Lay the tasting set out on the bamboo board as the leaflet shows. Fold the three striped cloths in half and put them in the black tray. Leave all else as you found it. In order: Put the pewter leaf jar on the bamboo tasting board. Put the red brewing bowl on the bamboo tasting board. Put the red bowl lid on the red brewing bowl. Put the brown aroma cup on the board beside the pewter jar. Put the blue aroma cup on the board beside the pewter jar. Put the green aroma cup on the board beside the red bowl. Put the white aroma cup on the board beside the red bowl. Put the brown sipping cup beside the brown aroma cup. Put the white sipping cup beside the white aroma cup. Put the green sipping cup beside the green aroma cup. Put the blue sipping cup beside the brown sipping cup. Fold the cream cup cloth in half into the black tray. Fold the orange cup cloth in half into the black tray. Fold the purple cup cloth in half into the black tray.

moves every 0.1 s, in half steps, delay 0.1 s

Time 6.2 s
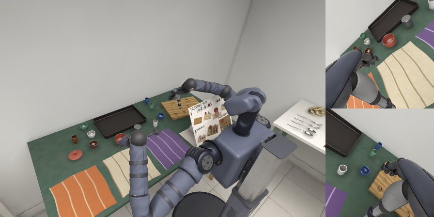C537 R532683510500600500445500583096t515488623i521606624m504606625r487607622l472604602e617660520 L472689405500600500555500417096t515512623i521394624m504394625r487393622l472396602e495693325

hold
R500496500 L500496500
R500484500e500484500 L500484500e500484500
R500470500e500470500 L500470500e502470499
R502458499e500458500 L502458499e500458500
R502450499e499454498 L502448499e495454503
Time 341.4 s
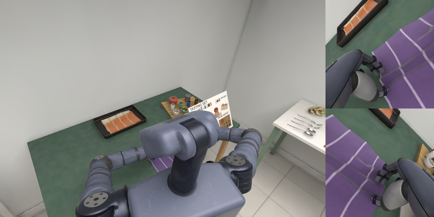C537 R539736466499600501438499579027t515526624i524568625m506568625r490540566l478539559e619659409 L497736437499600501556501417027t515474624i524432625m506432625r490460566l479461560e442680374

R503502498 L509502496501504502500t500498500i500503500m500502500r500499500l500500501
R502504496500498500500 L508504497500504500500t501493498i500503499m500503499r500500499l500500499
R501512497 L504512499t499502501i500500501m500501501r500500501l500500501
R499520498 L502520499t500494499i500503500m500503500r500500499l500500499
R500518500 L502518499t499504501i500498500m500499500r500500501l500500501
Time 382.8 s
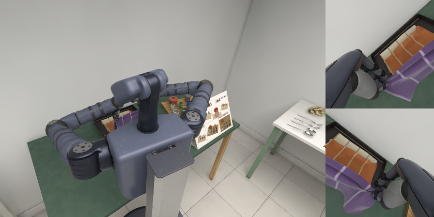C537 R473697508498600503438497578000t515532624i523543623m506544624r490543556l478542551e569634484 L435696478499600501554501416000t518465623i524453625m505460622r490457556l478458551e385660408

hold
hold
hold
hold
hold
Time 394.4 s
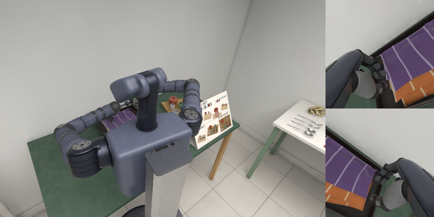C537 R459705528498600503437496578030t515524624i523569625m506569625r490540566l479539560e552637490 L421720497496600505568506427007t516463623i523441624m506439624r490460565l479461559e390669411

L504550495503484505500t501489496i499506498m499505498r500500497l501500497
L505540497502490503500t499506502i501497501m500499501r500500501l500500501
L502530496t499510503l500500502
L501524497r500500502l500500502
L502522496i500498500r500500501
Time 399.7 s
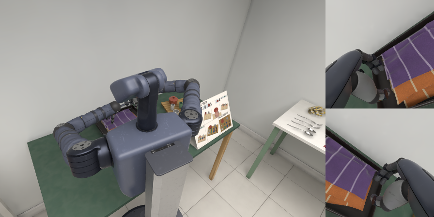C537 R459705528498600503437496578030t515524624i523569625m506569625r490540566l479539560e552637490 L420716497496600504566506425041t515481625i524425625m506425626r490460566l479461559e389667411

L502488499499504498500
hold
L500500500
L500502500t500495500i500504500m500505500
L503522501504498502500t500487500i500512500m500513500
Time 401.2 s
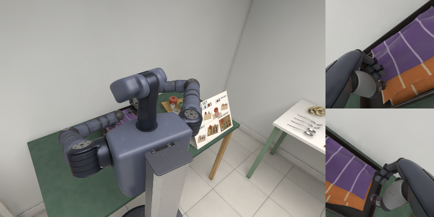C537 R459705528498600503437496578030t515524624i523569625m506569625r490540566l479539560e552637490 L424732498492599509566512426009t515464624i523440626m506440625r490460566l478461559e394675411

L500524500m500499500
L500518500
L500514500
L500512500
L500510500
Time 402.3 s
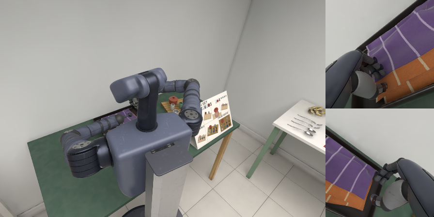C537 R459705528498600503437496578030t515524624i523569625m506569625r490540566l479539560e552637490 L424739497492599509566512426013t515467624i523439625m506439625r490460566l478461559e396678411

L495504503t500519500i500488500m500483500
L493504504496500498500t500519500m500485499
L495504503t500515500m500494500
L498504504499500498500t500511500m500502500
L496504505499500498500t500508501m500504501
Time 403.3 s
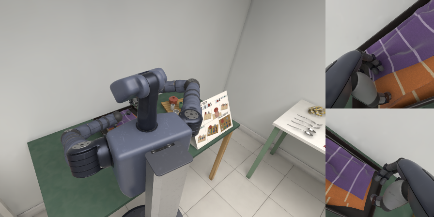C537 R459705528498600503437496578030t515524624i523569625m506569625r490540566l479539560e552637490 L421738500494600507566509425048t515489624i523426625m506426625r490460566l478461559e396677411

Lt501494500
Lt501493500
Lt501493500
Lt501494500
Lt501494499
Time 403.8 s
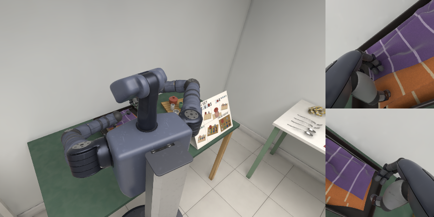C537 R459705528498600503437496578030t515524624i523569625m506569625r490540566l479539560e552637490 L421738500494600507566509425042t515483625i523426625m506426625r490460566l478461559e396677412

L494504502
L493504504
L492502506
L493500504
L495494503t500500501
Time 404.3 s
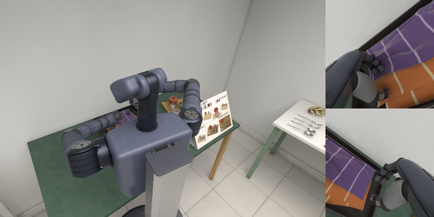C537 R459705528498600503437496578030t515524624i523569625m506569625r490540566l479539560e552637490 L420738501494600507566509425038t516479624i523426625m506426625r490460566l478461559e397677412

L497488502e495488503
L498484501t500501500
L500480500t500502500
L502470499
L502462499
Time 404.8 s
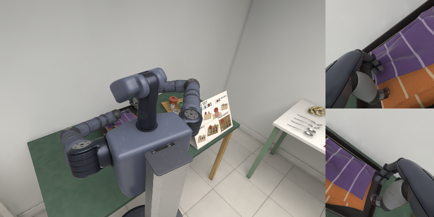C537 R459705528498600503437496578030t515524624i523569625m506569625r490540566l479539560e552637490 L420735502494600507566509426039t515480624i523426625m506426625r490460566l478461559e395675412

L501458497
L501454494499502498500
L503442486496506498500e477470498
L501432480495508496500e471464496
L502430477494508494500e471466493
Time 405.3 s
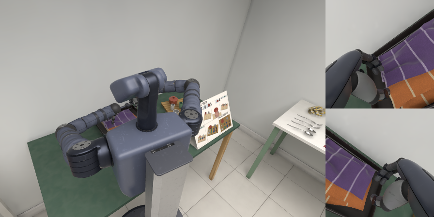C537 R459705528498600503437496578030t515524624i523569625m506569625r490540566l479539560e552637490 L420721499495600506564508424040t515481625i523426625m506426625r490460566l478461559e391670412

L502442482495508496500
L502468492
hold
hold
R508496490t500497500i500502500m500503500 L507492493t500503500i500497501m500497501
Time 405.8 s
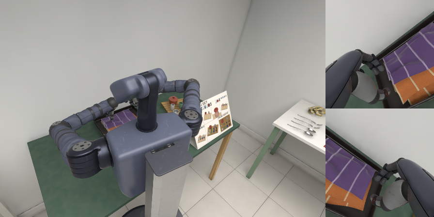C537 R459705528498600503437496578030t515524624i523569625m506569625r490540566l479539560e552637490 L421711496498600503561504421040t515481625i523426625m506426625r490460566l478461559e387664411

R515490480t500489500i500511500m500511500 L515484483499502498500t500511500i500489501m500489501
R519486475t500481500i500519500m500519500 L518480476t500519500i500481500m500481500
R519488475t500476500i500524500m500524500 L518480476498502501500t500524499i500476499m500476499
R518490476t500476499i500523499m500525500 L517482479498502501500t500521498i500482499m500479499
R516490477t500482499i500516499m500518500 L517484479499502498500
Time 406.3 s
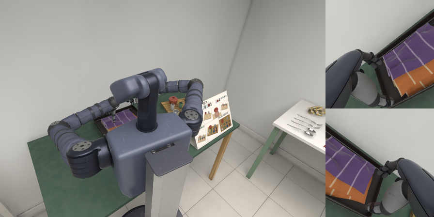C537 R463702522498600503437496578076t515502625i523593626m506593626r490540566l479539560e557636489 L425706491498600503560503420087t515503624i524402626m506402625r490460566l478461559e386663410

R517488479 L517484479499502498500i500495499m500495500
R518488476t500496499i500503499 L517484479500504500500
R518488476 L517482479
R518490476 L517482479e496488501
R517490479 L517482479497502499500
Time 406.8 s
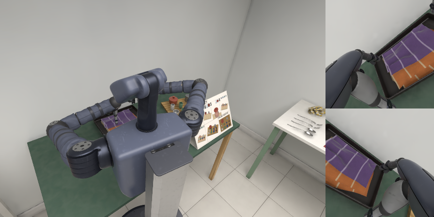C537 R468699516498600503437496578096t515488623i524605624m507606626r490540566l479539560e563635487 L429702486498600503558503418096t515512623i524394624m506394625r490460566l478461559e385663409

R517488479 L517482479
R518488476 L519482478500502500500
R518488476 L519482478500504500500
R518488476 L517482479
R518490476e519490492 L517482479
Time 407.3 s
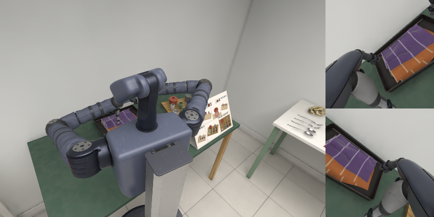C537 R473696510498600503437496578096t515488623i524606624m507606626r490540566l479539560e569634485 L434697480499600502556503417096t515512623i524394624m506394625r490460566l478461559e384660410

R517490479 L517484479499502498500
R515490480 L515486480
R510494486 L510492486498502501500
hold
hold
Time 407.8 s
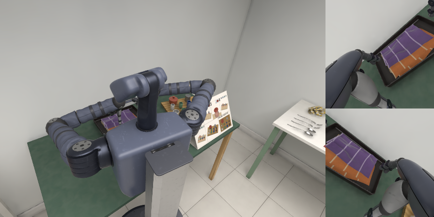C537 R476693505498600503437496578096t515488623i524606624m507606626r490540566l479539560e573632483 L438693475499600502554502416096t515512623i524394624m506394625r490460566l478461559e385659410

hold
hold
hold
hold
hold
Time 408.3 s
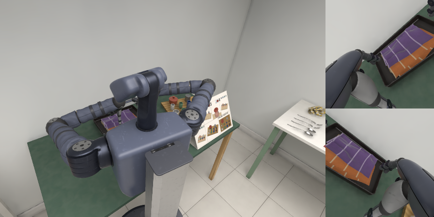C537 R476694505498600503437496578096t515488623i524606624m507606626r490540566l479539560e573632483 L438693475499600501554502416096t515512623i524394624m506394625r490460566l478461559e385659411

hold
hold
hold
hold
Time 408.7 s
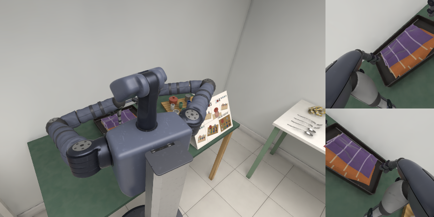C537 R476694505498600503437496578096t515488623i524606624m507606626r490540566l479539560e573632483 L438693475499600501554502416096t515512623i524394624m506394625r490460566l478461559e385659411

hold
hold
hold
hold
hold
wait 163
done
